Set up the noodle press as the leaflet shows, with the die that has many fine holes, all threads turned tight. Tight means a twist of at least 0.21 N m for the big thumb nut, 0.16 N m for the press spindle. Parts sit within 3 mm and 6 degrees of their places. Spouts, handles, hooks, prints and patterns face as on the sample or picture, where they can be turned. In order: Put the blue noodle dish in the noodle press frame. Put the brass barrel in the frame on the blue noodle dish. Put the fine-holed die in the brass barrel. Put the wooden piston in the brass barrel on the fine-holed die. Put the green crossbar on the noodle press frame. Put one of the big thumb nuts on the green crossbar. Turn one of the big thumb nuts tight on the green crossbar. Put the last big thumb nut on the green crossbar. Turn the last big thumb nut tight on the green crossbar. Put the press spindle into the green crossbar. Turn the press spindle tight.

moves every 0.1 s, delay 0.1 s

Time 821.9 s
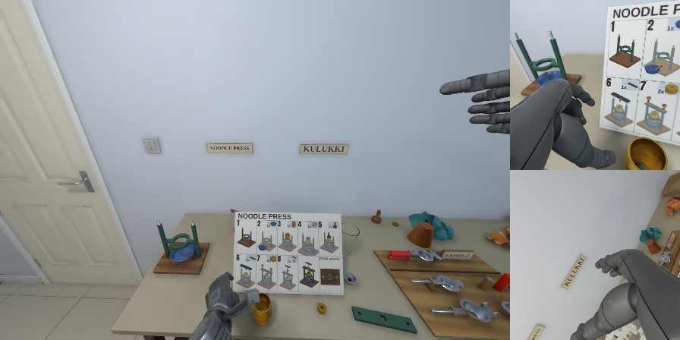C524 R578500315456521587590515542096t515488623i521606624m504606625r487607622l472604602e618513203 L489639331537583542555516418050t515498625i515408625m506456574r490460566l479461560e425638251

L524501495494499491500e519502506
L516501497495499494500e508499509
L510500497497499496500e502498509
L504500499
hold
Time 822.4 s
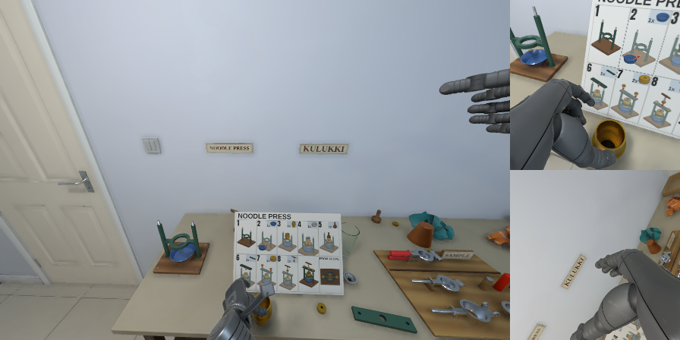C524 R577500315456521587590515542096t515488623i521606624m504606625r487607622l472604602e618513204 L502640327547581534558501418050t515498625i515408625m506456574r490460566l479461560e433639254

L499500501
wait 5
L498500501
hold
hold
hold
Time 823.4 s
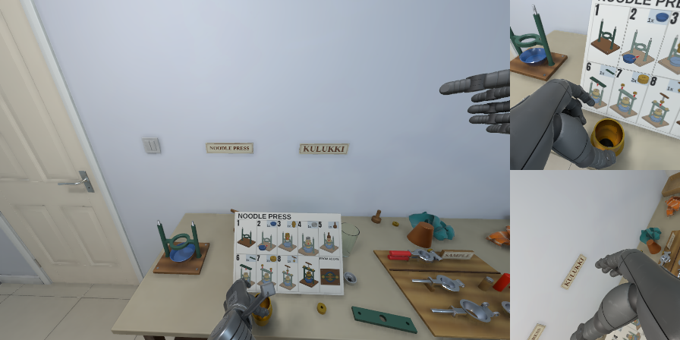C524 R578500315456521587590515542096t515488623i521606624m504606625r487607622l472604602e618513204 L502640327548581534558501418050t515498625i515408625m506456574r490460566l479461560e433639254

L501506503
L503512505
L505520506
L506524507
L507525507
L507521506
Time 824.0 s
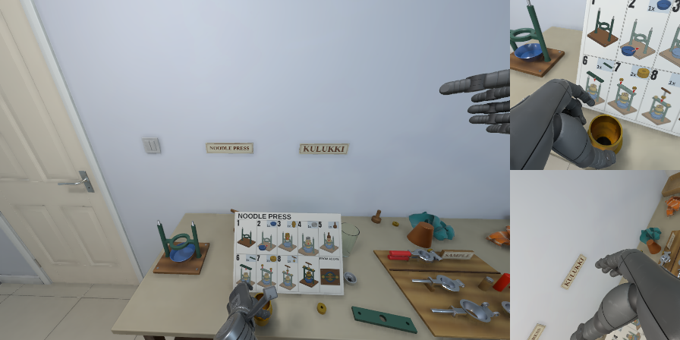C524 R578500315456521587590515542096t515488623i521606624m504606625r487607622l472604602e618513204 L504647329548581534558501418050t515498625i515408625m506456574r490460566l479461560e434639253

L505515505
L503509503e499499502
L500503502e498499503
hold
hold
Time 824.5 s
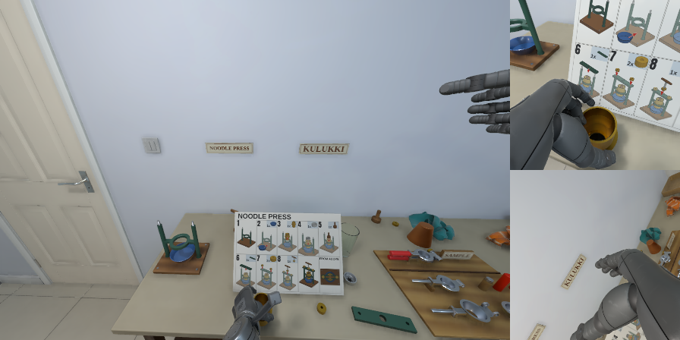C524 R577500315456521587590515542096t515488623i521606624m504606625r487607622l472604602e618513204 L506653331548581534558501418050t515498625i515408625m506456574r490460566l479461560e434640253

hold
Lt500498500i500503500
Lt500496500i500506500
hold
Lt500496500i500505500
Lt500496500i500505500
Lt500496500i500505500
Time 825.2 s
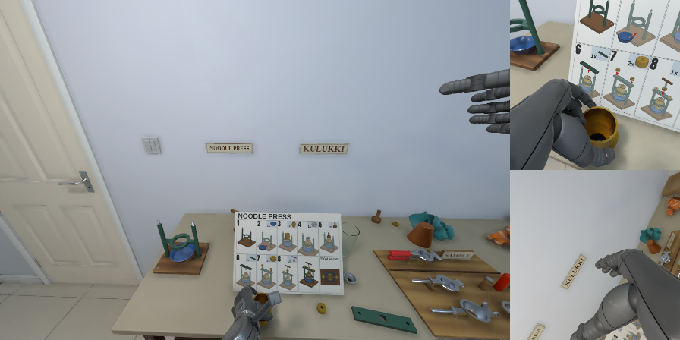C524 R577500315456521587590515542096t515488623i521606624m504606625r487607622l472604602e618513203 L506653331548581534558501418042t515493625i515415625m506456574r490460566l479461560e434640252

Lt500497500i500505500
Lt500497500i500505500
Lt500497500i499500500
Lt500496500i500499500
Lt500496500
Lt500495500i501507500l500500499
Lt501489499i501514499m500500497r500500497l500500497
Lt501484498i501519498l501500497
Li501517497m500500497r500500497
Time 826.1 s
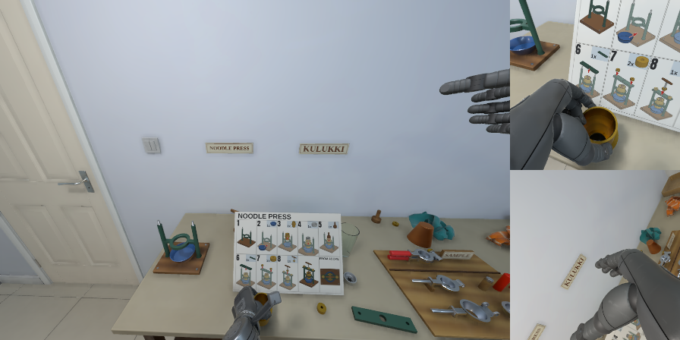C524 R578500315456521587590515542096t515488623i521606624m504606625r487607622l472604602e618513204 L506653331548581534558501418034t515487625i515420626m506456573r490459565l478461559e434640253

L499499501t501482497i502519497m500500497r500500497l501499497
L499497501i502518497m500500497
L499491501m500500497r500500497l500500498
L498484502m500500497r500500497l500500498
L491478505500498499500
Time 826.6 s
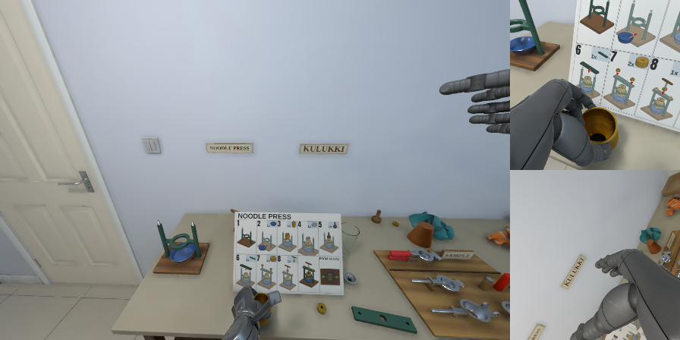C524 R578500315456521587590515542096t515488623i521606624m504606625r487607622l472604602e618513203 L506653331548581534558501418033t514487624i515421625m506456568r490460561l479460555e435640253

L481475508499496499500m500500497r500499497l500499498
L469474513500493500500
L460475516500491500500e487495510
L453476519500489500500t503482498m500499498r499499499l500499499e485494511
L450476521500488500500e484493511
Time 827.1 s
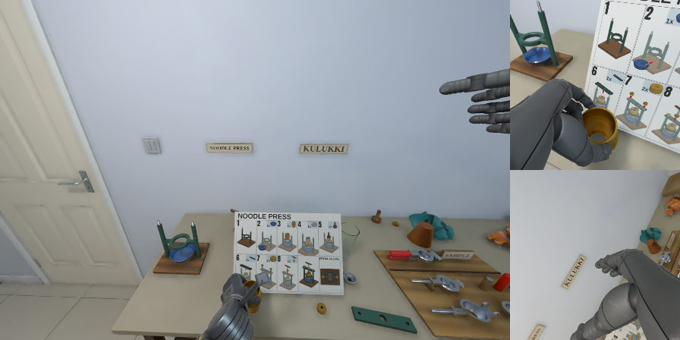C524 R577500315456521587590515542096t515488623i521606624m504606625r487607622l472604602e618513203 L495641335545581538564500423033t514487624i515421625m506456564r490459557l479459552e432638256

L449476521500487500500e486492511
L450477521500488500500r500499499e486492512
L450476521500488500500e487491514
L450476521500488500500e487490514
L450476521500487500500e487489515
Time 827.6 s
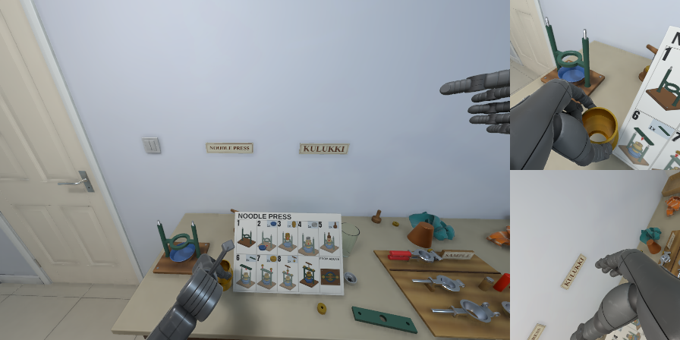C524 R578500315456521587590515542096t515488623i521606624m504606625r487607622l472604602e618513203 L471630345537581546579500438033t515487624i515421625m506455563r490458556l478458551e425634261

L448476521500487500500e487488516
L449477521500487501500e488488516
L450478523500488501500e488486517
L451482528500488500500e490485518
L452487533500488500500e492485519
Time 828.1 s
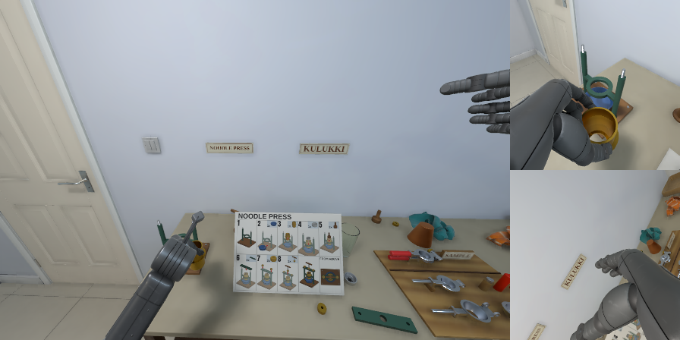C524 R578500315456521587590515542096t515488623i521606624m504606625r487607622l472604602e618513203 L446619356526581553590500456033t515487624i515421625m506455563r490457556l478458551e419629269

L458496539500489500500e496486519
L463503543500490500500e500486520
L471509543500491500500e503487519
L477511540501493501500
L484511533501495501500
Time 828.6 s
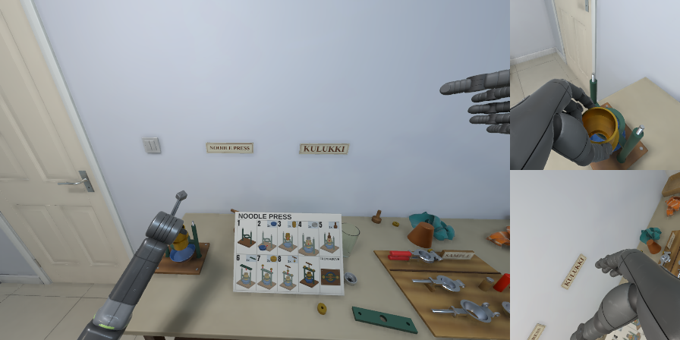C524 R578500315456521587590515542096t515488623i521606624m504606625r487607622l472604602e618513203 L425618375516581556596499473033t515487624i515421625m506455563r490457556l478458551e417621279

L487509526501496500500
L492505518501497500500
L494503512
L498500505500499500500
L499500501
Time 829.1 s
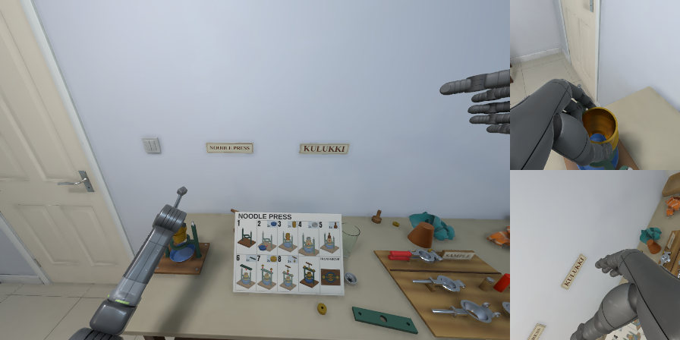C524 R578500315456521587590515542096t515488623i521606624m504606625r487607622l472604602e618513203 L419622387512581557598500479033t515487625i515421625m506455563r490457556l478458551e420617284

hold
hold
hold
hold
L501498499
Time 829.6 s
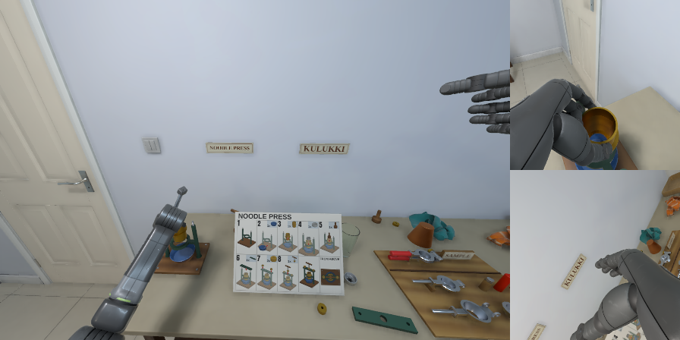C524 R578500315456521587590515542096t515488623i521606624m504606625r487607622l472604602e618513203 L419623388512581557598499480033t515487625i515421625m506455563r490457556l478458551e420617285

hold
hold
L499498499
hold
hold
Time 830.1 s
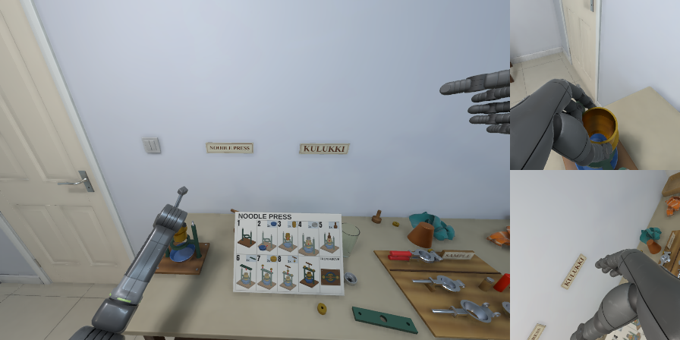C524 R578500315456521587590515542096t515488623i521606624m504606625r487607622l472604602e618513203 L419623387512581557598499480033t515487625i515421625m506455563r490457556l478458551e420617285

L498500498
L497503498
L497510498
L498516499
L499520500
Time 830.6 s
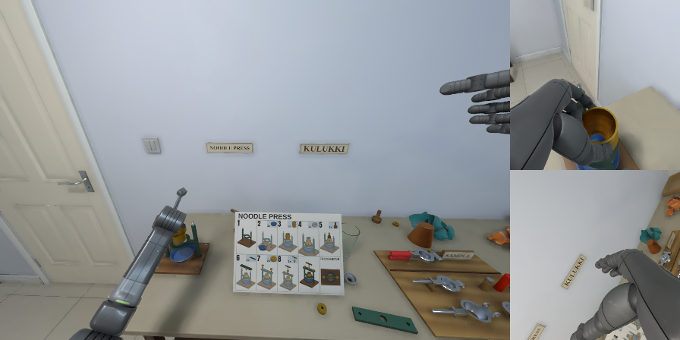C524 R578500315456521587590515542096t515488623i521606624m504606625r487607622l472604602e618513203 L418625387512581557598499480033t515487625i515421625m506455563r490457556l478458551e420618284

L500520500
L501520500e499505494
L501518500
L499513500
L500506500
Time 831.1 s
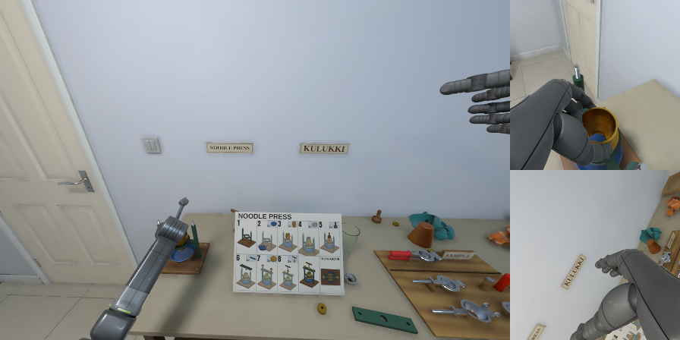C524 R578500315456521587590515542096t515488623i521606624m504606625r487607622l472604602e618513203 L418635387512581557598500480033t515487625i515421625m506455563r490457556l478458551e420621281

L500501499
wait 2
L499499500
hold
Lt501491499i501509499
Lt500499500i500500501
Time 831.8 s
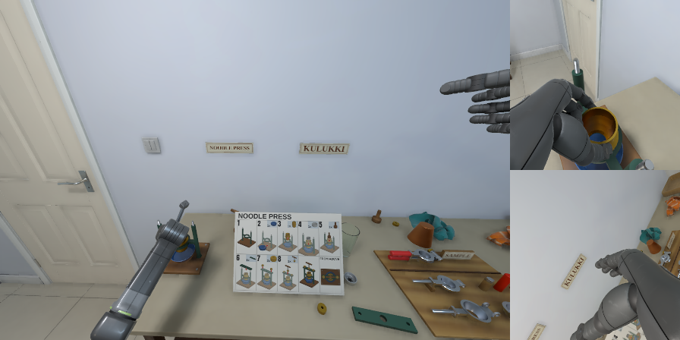C524 R578500315456521587590515542096t515488623i521606624m504606625r487607622l472604602e618513203 L418637387512581557598500480034t515487625i515421625m506455563r490457556l478458551e420621280

L500498500t500501500i500499500
Lt500501500i500499500
L500498500t500502500i500498500
L500498500t500503500i500498500
L500494500t501506500i500493500m500501504r500500503l500501501
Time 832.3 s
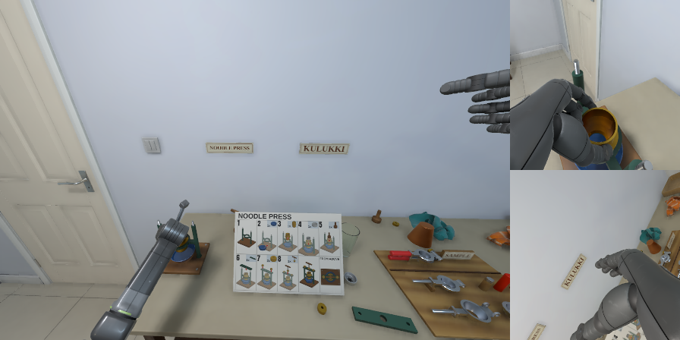C524 R578500315456521587590515542096t515488623i521606624m504606625r487607622l472604602e618513203 L418636387512581557598500480038t515489625i515418626m506455563r490457556l478458551e420621281

L499489500t501504500i500495500m500501506r500501504l501502505
L502485495m500500506r500502507l500501504
L506484486500501500500m500500506l500501503
L510482478499502501500m500500506r500499503l500500502
L509477475498503501500r500500502
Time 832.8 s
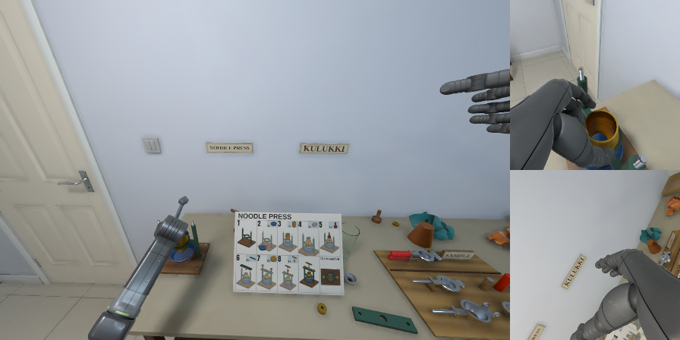C524 R578500315456521587590515542096t515488623i521606624m504606625r487607622l472604602e618513203 L420630384513581557598500479044t516494625i515413626m506456571r490459563l478460556e420621280

L503468485498503501500r500500502l501500502e491493503
L492459504498504501500
L482454523498504501500r500500501l500500502
L477459535498504501500r500501501
L476470542498503501500l500500501
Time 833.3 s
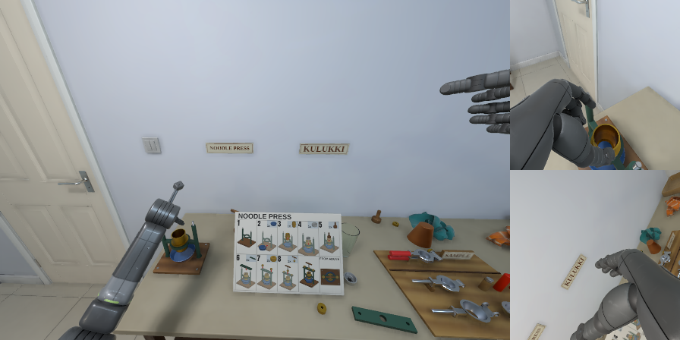C524 R578500315456521587590515542096t515488623i521606624m504606625r487607622l472604602e618513203 L417613384514583554596501473044t516494625i515413626m506456574r490459565l478460559e416616285

L476480548498503501500
L478489548
L480495546500502500500
L483498539500502500500
L486499532
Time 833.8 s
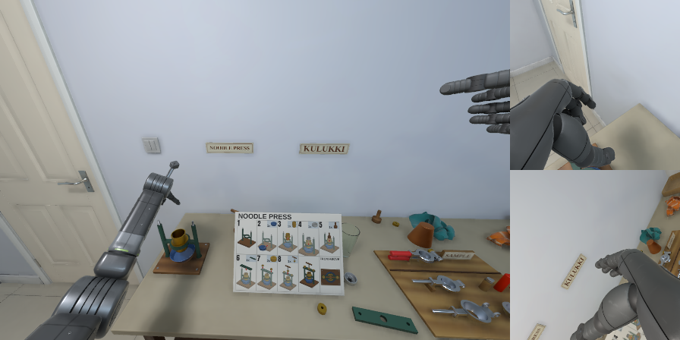C524 R578500315456521587590515542096t515488623i521606624m504606625r487607622l472604602e618513203 L407605406516585551595500469044t516494625i515413626m506456574r490460566l478460559e419597299

L491499522
L496500510500500501500
hold
hold
L500500500
hold
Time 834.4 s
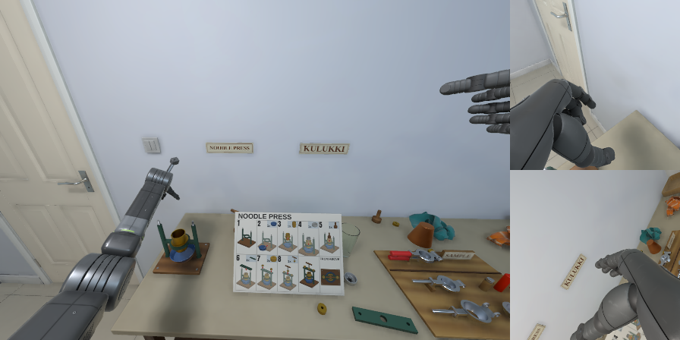C524 R578500315456521587590515542096t515488623i521606624m504606625r487607622l472604602e618513203 L403605413516585550595501468044t516494625i515413626m506456574r490460566l478460559e422587305

hold
hold
B500502495
B501505487
B501508477
B501511469
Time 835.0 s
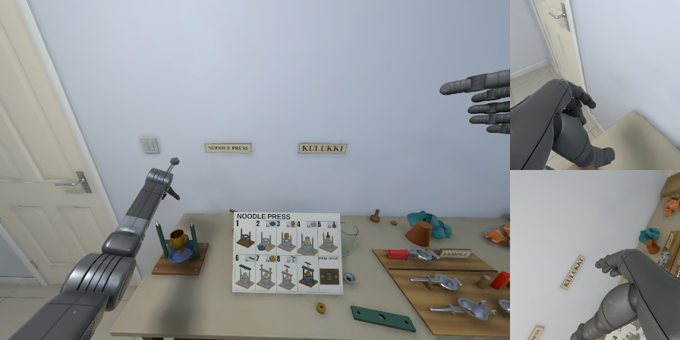C524 R578500315456521587590515542096t515488623i521606624m504606625r487607622l472604602e618513203 L403605414516585550595501468044t516494625i515413626m506456574r490460566l478460559e422587305

B502514460
B503518451
B503521442
B503523436
B504524431
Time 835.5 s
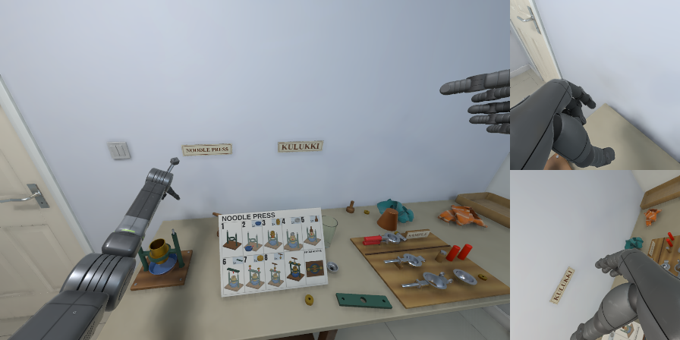C524 R578500315456521587590515542096t515488623i521606624m504606625r487607622l472604602e618513203 L403605414516585550595501468044t516494625i515413626m506456574r490460566l478460559e422587305

B505527424
B505528421
L499500500 B505529418
B506530416
B506530414
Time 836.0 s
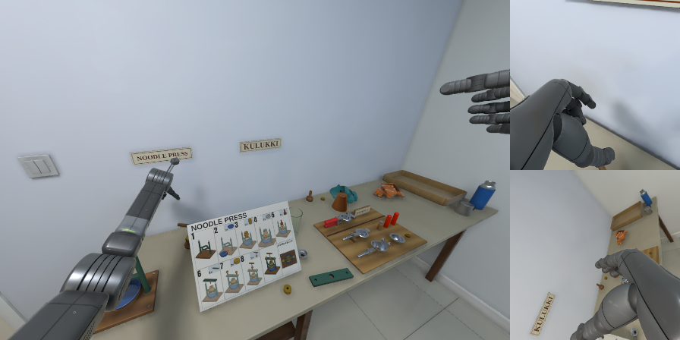C524 R578500315456521587590515542096t515488623i521606624m504606625r487607622l472604602e618513203 L403605414516585550595501468044t516494625i515413626m506456574r490460566l478460559e422587305

B506531412
B505530415
B505530418
B505528421
B505527424
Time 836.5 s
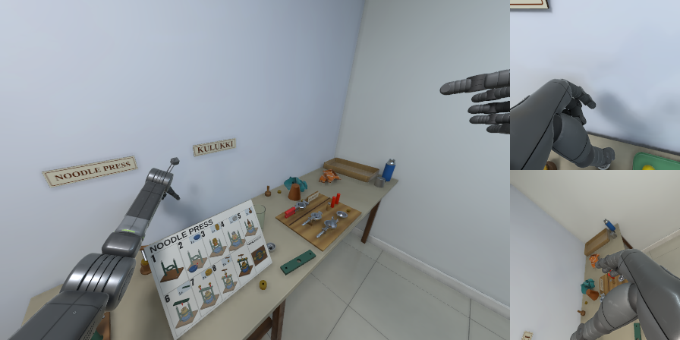C524 R578500315456521587590515542096t515488623i521606624m504606625r487607622l472604602e619513203 L403606414516585550595501468044t516494625i515413626m506456574r490460566l478460559e423587305

B504524430
B504523436
B503520442
B503518449
B502515458
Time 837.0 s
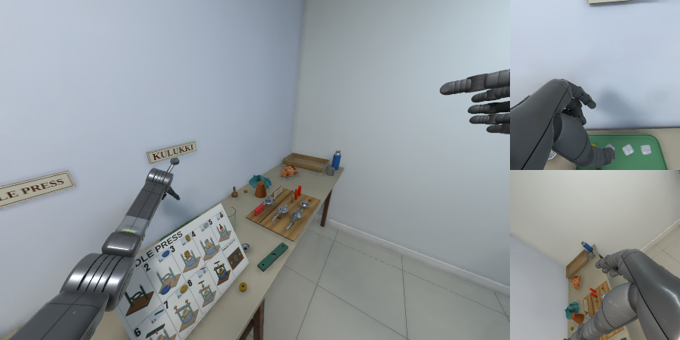C524 R578500315456521587590515542096t515488623i521606624m504606625r487607622l472604602e619513203 L403606413516585550595501468044t516494625i515413626m506456574r490460566l478460559e423587305

B502512467
B501508477
B501505486
hold
hold
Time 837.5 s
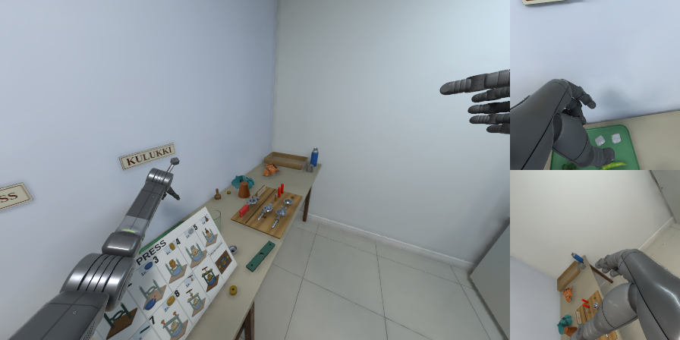C524 R578500315456521587590515542096t515488623i521606624m504606625r487607622l472604602e619513203 L404606413516585550595501468044t516494625i515413626m506456574r490460566l478460559e423587305

hold
hold
hold
hold
L501493497t500497500i500501500
L502486493i500502500
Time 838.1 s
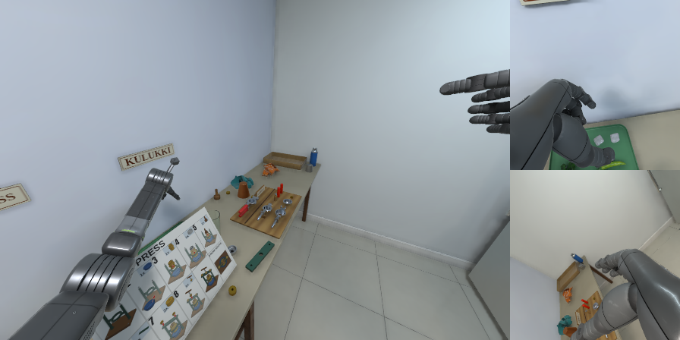C524 R578500315456521587590515542096t515488623i521606624m504606625r487607622l472604602e618513203 L403606413516585550595501468044t516494625i515413626m506456574r490460566l478460559e422587305

L504477489500501500500t500501500i500498500
L505472485499502500500t500491500i500508500m500500499r500500499
L507463481499502501500t500499500i500500499m500500501r500499500
L509457478499502501500i500498500
L510452476499502500500i500498500m500500501r500500501
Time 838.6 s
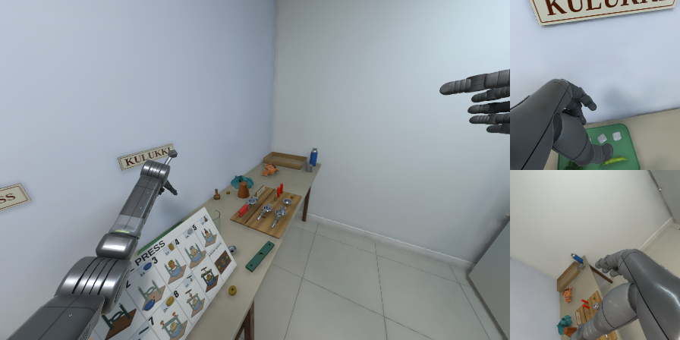C524 R578500315456521587590515542096t515488623i521606624m504606625r487607622l472604602e618513203 L406594408516585549594501466036t516488625i515418626m506456574r490460566l478460559e420588304

L511448475498503500500
L511447474498503501500
L510446474498503501500
L507448472498503500500e495477504
L502450468498503500500e491477502
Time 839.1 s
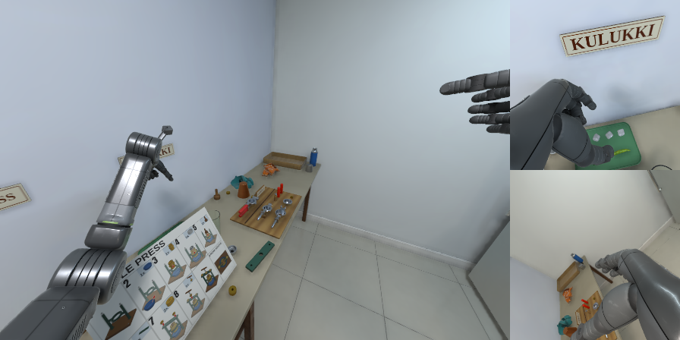C524 R578500315456521587590515542096t515488623i521606624m504606625r487607622l472604602e618513203 L411570395517587547593502463040t515491625i515416626m506456575r490460566l478460559e419582305

L492458463498503501500e485483498
L481467459498504501500
L470479457498505501500
L463488458498505501500e454494477
L460495459497504501500e440492464
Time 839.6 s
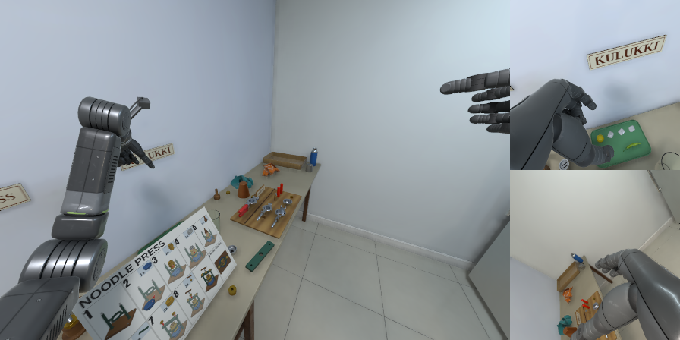C524 R578500315456521587590515542096t515488623i521606624m504606625r487607622l472604602e618513203 L406550377519588543590502457040t515491625i515416626m506456575r490460566l478460559e411575304

L458497458497504501500e439490457
L458498458497504500500e447491455
L458498458498504500500e450488450
L458497458498504501500e453486444
L459499458497505501500e458485439
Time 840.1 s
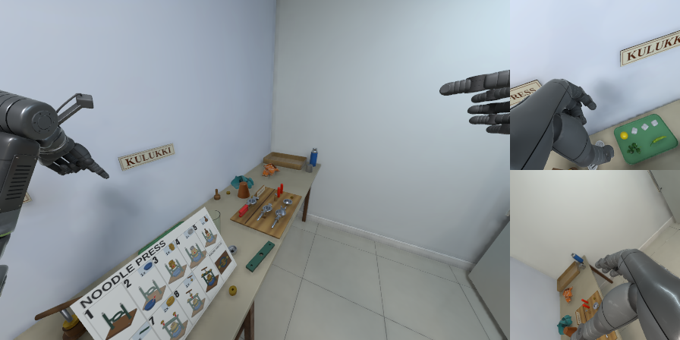C524 R578500315456521587590515542096t515488623i521606624m504606625r487607622l472604602e619513203 L386549356520590538587502451040t515491625i515416626m506456575r490460566l478460559e384571283

L458505462497505501500e465486438
L459514469497505501500e473492440
L466529486497505501500e482498450
L475542504498505501500e489502462
L485550519498504501500e496509482
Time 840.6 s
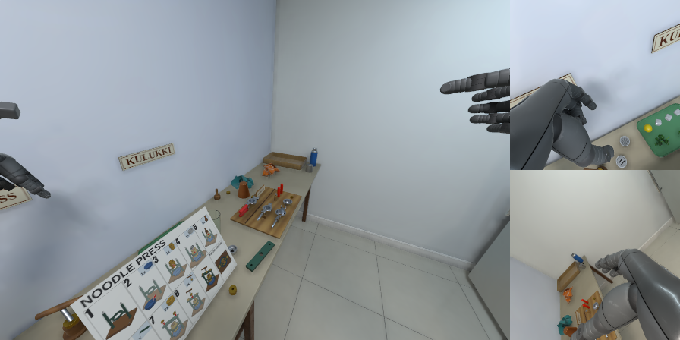C524 R578499315456521587590515542096t515488623i521606624m504606625r487607622l472604602e619513204 L366555339521592533583501444040t515491625i515416626m506456575r490460566l478460559e368566254

L492552527
L495552530499502501500
L496551529499502501500
L495550528499502501500
L495547527499502501500
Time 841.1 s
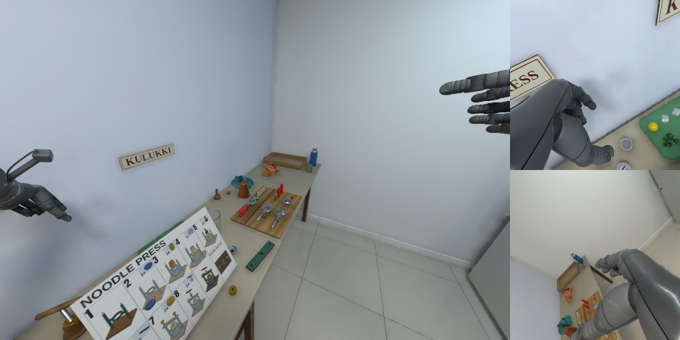C524 R578500315456521587590515542096t515488623i521606624m504606625r487607622l472604602e619513203 L361581350522593529579500439040t515491625i515416626m506456575r490460566l478460559e368572251

L496542524499502501500
L497534520499502501500
L499527516
L499520512
L500511506
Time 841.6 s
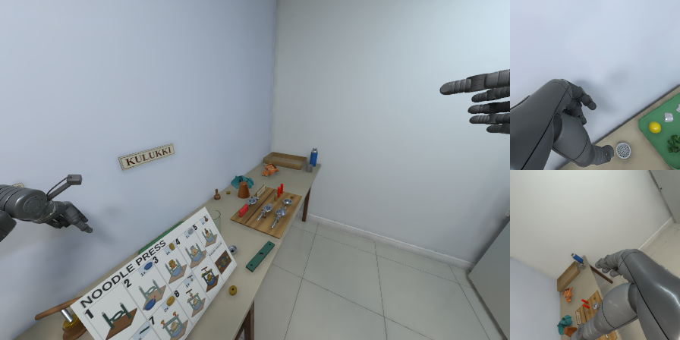C524 R578500315456521587590515542096t515488623i521606624m504606625r487607622l472604602e619513203 L358601361522594526577500436040t515491625i515416626m506456575r490460566l478460559e371580257

hold
hold
hold
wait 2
L501499501
L501499502
